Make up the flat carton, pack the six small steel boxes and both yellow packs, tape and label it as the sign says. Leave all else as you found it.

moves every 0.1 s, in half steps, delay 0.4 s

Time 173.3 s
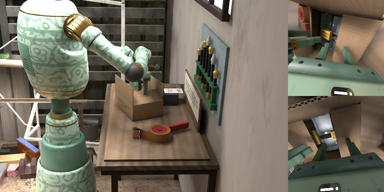C522 R498690721500600499544499410077e489635649 L488693745527577442467564569029e407638800

R490524515 L497502503
R494526508 L497498506501502499500
R496518504 L493492513504508493500
L486486522509516486500
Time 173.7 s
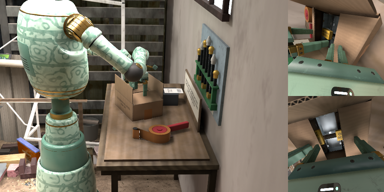C522 R496693727501600499544499410110e488638656 L487695747531570436469571563012e401642801

L478474538513528476500
L472460546517538466500
L475450555522548456500
L484444558526556449527
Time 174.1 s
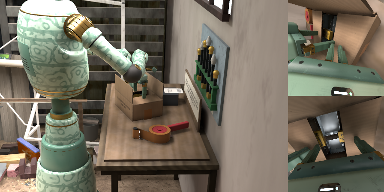C522 R495697728501600499544499410110e487640657 L485693749531571436477571567013e399642803

L502444554528562445500
L522448546528562445500
L542454537526560447500
L555462531526558449500
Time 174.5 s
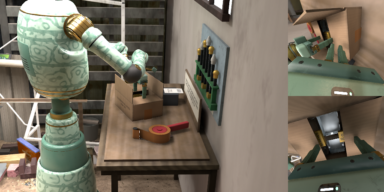C522 R495697728500600500544500410110e487640656 L480683761532571437524559578018e393638812

L562474524523550455500
L561482516519540462500
L548490509513528473500
L533496502509518483500
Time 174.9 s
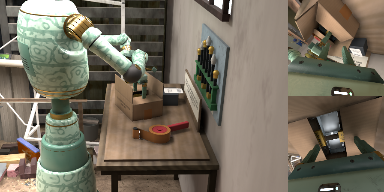C522 R495697728500600500544500410110e487640656 L489673769531571436574524563040e400634812

L521510490506508492500
L517526478
L517538466
L519546459
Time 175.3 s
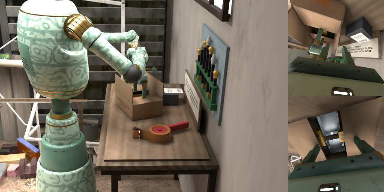C522 R495697728500600500544500410110e487640657 L499671771531570436590502544040e410630806

L522548456
L520546458
L517538466
L513528476500500500460
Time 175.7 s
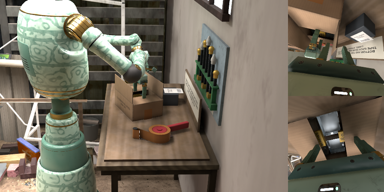C522 R495697728500600500544500410110e487640656 L503678765531571436590500543040e414632799

L506512489
L500502497
L499500501
hold
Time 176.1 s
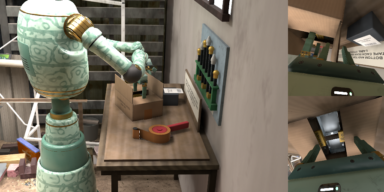C522 R495697728500600500544500410110e487640657 L507687757530571436590500543040e420632789

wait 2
L500500503501498499500
L499500501506498492500
L494502500509498483500
L493502498513498476500
L490504498516498471500
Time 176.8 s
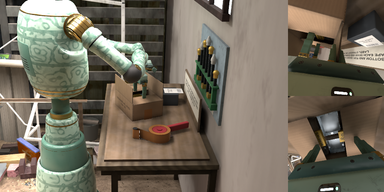C522 R495696728500600500544500410110e487640656 L507687756530571436590500543003e420632789

L489504497519498462500
L487506496522498456500
L487508496522498454500
R499504499 L487510496522498454500
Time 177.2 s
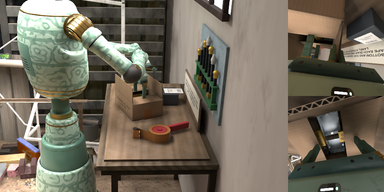C522 R495696728500600500544500410110e487640656 L506687756540570441589485543003e411639794

L489510497519498459500
R497498497 L492508497516500465500
R494470494 L493508498512500472500
R493438493 L496506499509500478500
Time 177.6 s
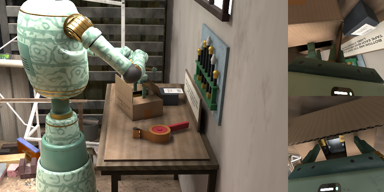C522 R495696728500600500544500410110e487640657 L503688755561562451579452538003e398648796

R490408493 L496504499504500487500
R487394490499498501500
R485406490499482501500e531452498
R482430493500462500500e520468500
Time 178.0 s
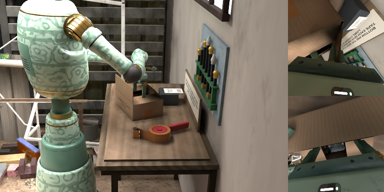C522 R494692727500600500544500410110e489637655 L501690754575551458565431531003e390653794

R479460495500438500500e508488503
R476486495497418500500e497506503
R475498497497410500500e490516504
R476500498500408500500e489518503
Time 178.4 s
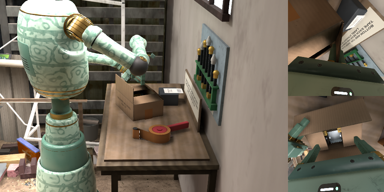C522 R491672726500600500552500415110e495627654 L501690754576550459563428530003e390653794

R476500498500410500500e489520503
R476500498499410499500e489520505
R476500498499412499500e489518505
R479504498500420500500e486520503
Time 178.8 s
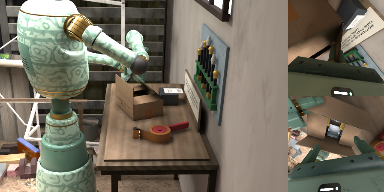C522 R486669725500600500591500460110e494630655 L501690754576550459563428530003e390653794

R486522497500446500500e479530498
R494538500500472500500e472536497
R507534504500490500500e475530500
R520522509
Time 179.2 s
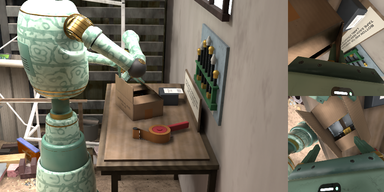C522 R482669725500600500598500518110e492633656 L501690754576550459563428530003e390653794

R531510515
R538502519
R539502520499500501500
R535510519496500507500
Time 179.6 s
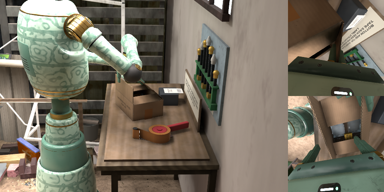C522 R481676725500600500590500544110e486640656 L501690754576550459563428530003e390653794

R522518512493500515500
R507524504491500520496
R504522501e490510513 L499502499500500497500
R508516503501502499486 L499502499500500494500
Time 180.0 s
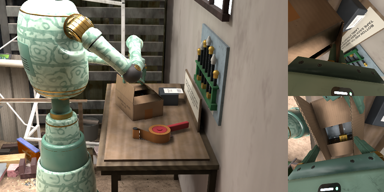C522 R488677728499600499590501544110e487640659 L501690754576550459563428530003e390653794

R510514504504502490500 L497502497502502493500
R507514504506500486487 L499502499502500493500
R510516504507500485500 L499502499503500492500
R504514501507500487491 L497502500503500492527
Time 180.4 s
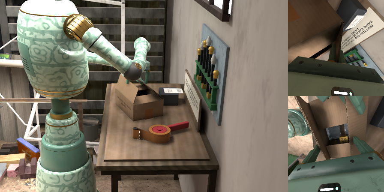C522 R491681730488599494589514544095e486640663 L501690754577549459562427530003e389654794

R503510500510500493500
R500508500514502500497 L496498499
R500508500520502506500 L479488507
R500506500527502510500e468528464 L456476518
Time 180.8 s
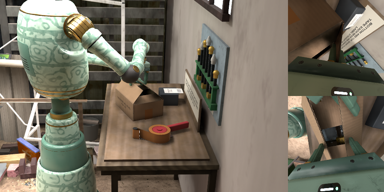C522 R493683731496600498590504544074e483644662 L501690754580546460558423528004e388654793

R499506499531502512500 L434462530
R499506499529502513500 L423456536
R500508497524500510500 L429460533500498508500
L460476519
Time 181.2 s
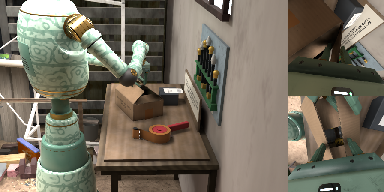C522 R493683731495600508590501544071e481646659 L499690755580544460557422527030e386655795

hold
R500508497500502500500
hold
hold
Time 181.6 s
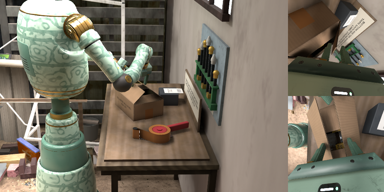C522 R493683731486595528590500544070e475650651 L484681761580546461558424528030e371654803

R500500500500500500500
hold
hold
hold
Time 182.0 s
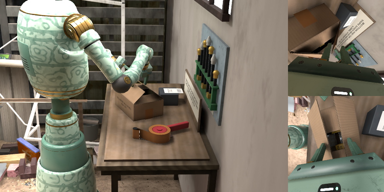C522 R493683731486594530590499544070e474650650 L483681762579547461559424528030e370653803

hold
R499518499503500503490 L486484505497494534540
R497532497507502504490 L473470509493490568500
R497538497503502503490 L480470505493488576500
R499538496499500501484 L494476497495488575500
R499536496 L500480494495488572500
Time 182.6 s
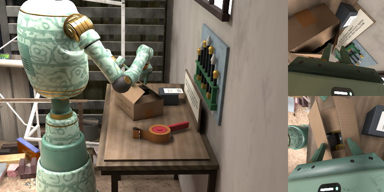C522 R493683731486594531590499544070e474651650 L482681762577550461562427529030e371653804

R497534497500500500494 L500480494495490566500
R497534497 L499484496498492549500
R499530499 L500490494498494533500
R499524499 L506510486504498518500
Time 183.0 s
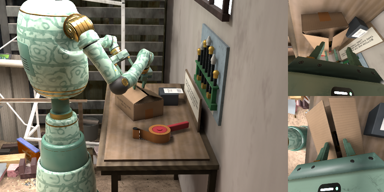C522 R493689731484593534590500544044e471653649 L479674763545582464587470539070e392642809

R497518500 L515530472510500510500
L523552455515500507500
L529566444520500509500
L529566444520500509500
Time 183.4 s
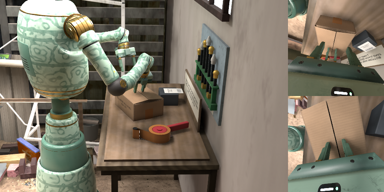C522 R493693731484593534590500544038e469654649 L479672762520591464590498544070e402634809

L526558449515500507500
L517548466510500504500
L510540482
L504536490
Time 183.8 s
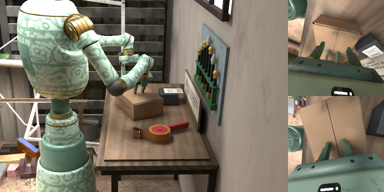C522 R493695731484593534590500544038e469654650 L483682753512596473590501544070e412635799

L503530494
L500518497
L500516497
hold
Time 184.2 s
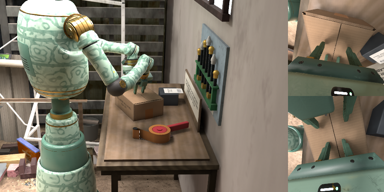C522 R493695731484593534590500544038e469654650 L487694745508598481590501544070e418636786

R499506499500500500497
R499502499499502501500 L500514497
R501482496497512500500e499500499 L500506497
R503456489494524500500e506494489 L500498497
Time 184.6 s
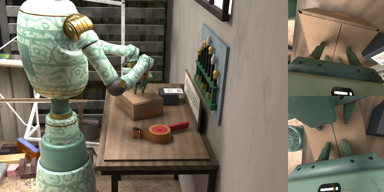C522 R493695731484593534590500544038e469654650 L487695745509598481590500544069e418636786

R510436462493538501500e518482463 L500498497
R518432432492548500500e521472438
R527444407492552500500e514466417
R534460394493552501500e504460407
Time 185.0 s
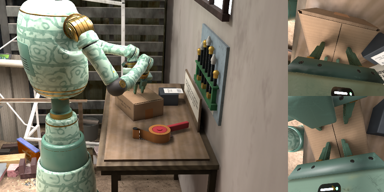C522 R493693731485593533591500540035e469654650 L487695745509598482590500544069e418636786

R547470390494552500500e496458407
R555474393496550499500e490456415
R562480395499552499500e483458422
R564492396499552499520e476466432
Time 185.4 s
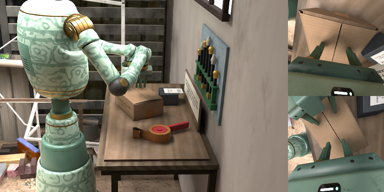C522 R497680718496595531600501508035e472649637 L487694745509598482590500543070e418636786

R562520403500552497500e461488448
R561548410501554496500e447512468
R555570416504554496500e439530489
R552580422506552494500e439538503
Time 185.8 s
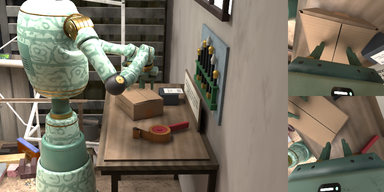C522 R510674692510596527594500465035e468638615 L488694745509598482590500543070e418636786

R548584426504548493500
R543578433503544494500
R533562448504536496500
R523542466503526497500
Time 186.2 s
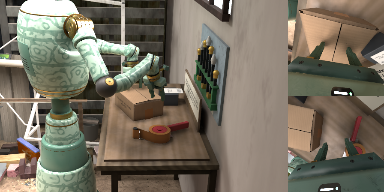C522 R522685673522595523573500431055e456643612 L488694745509598482590500544070e418636786

R512522483
R503508494
hold
hold
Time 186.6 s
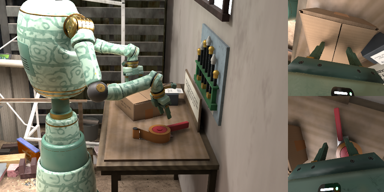C522 R531699660532593518549500413055e450648615 L488694745509598482590500544070e418636786

hold
hold
R501500501
R503502503
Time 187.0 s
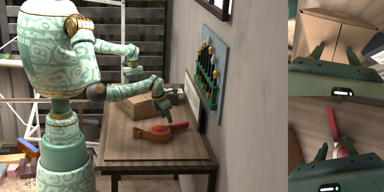C522 R531701659533593517547500412055e450648615 L488694745509598482590500544070e418636786

hold
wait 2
R508514503
R515530507
R520544509501500499500
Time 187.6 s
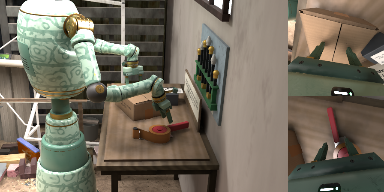C522 R532702659533593517547500412055e450648615 L488694745509598482590500544070e418636786

R521552510
R521552510
R518546510
R514538509
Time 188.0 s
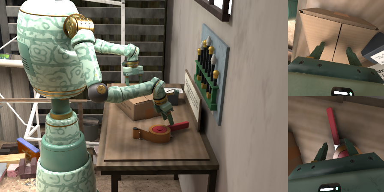C522 R534706660533593517547500412055e451649617 L488694745509598482590500544070e418636786

R511528506
R506516503
hold
hold
